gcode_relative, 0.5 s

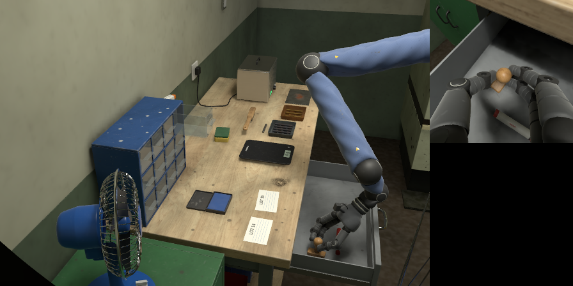R 513 169 808, 60 31 -74, 45 -89 0, 19, tips 0 -19 176, 15 24 178, -15 21 177. Camera 543 1360 1835, 25 -84 -48, -96 -28 -1

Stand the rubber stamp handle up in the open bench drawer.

G91 G1 X0.4 Y-0.2 Z-0.2 A0.0 B0.0 C0.0 S22.6
M100 (thumb) 0.0 -12.4 3.7
M100 (index) 0.0 11.7 2.9
M100 (middle) 0.0 8.2 1.9
